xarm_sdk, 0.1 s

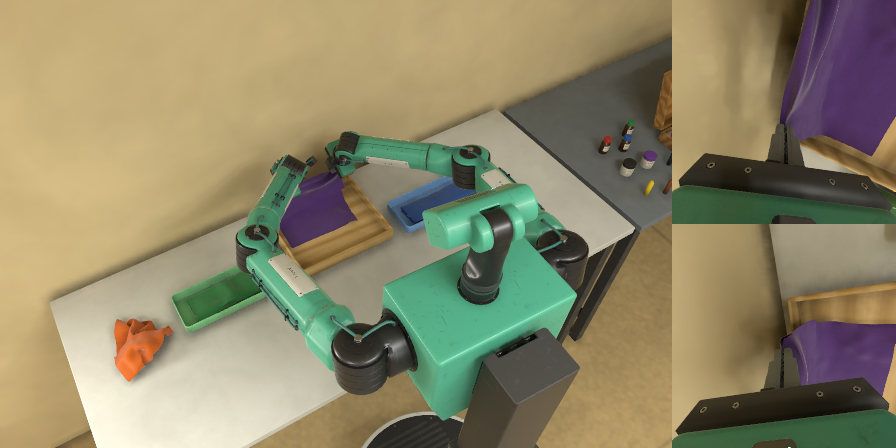R 867 -88 133, 50 2 -86, -86 -6 -50, 2. L 860 103 132, 50 3 -87, -87 -4 -50, 2. Base. Camera -426 536 1566, 58 -28 -77, -46 -89 -2
right.set_servo_cartesian([866.7, -88.3, 132.7, -149.7, -0.6, -86.7])
right.set_gripper_position(14)
left.set_servo_cartesian([860.0, 102.7, 132.1, -150.0, 0.2, -87.1])
left.set_gripper_position(15)
base.move(0.0, 0.0, 0.0)

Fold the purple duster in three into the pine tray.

right.set_servo_cartesian([866.7, -88.1, 132.5, -149.8, -0.7, -86.7])
right.set_gripper_position(0)
left.set_servo_cartesian([860.1, 102.8, 132.0, -150.0, 0.2, -87.1])
left.set_gripper_position(0)
base.move(0.1, 0.0, 0.0)
